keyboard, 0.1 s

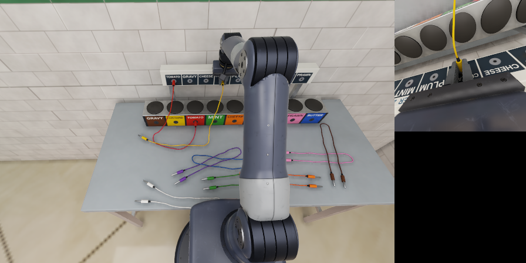R 122 559 685, 0 97 24, -100 0 -2, 12. Base. Head 0 55. Camera 1571, 0 82 58, 100 0 0

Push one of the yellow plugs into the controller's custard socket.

> s2 x12
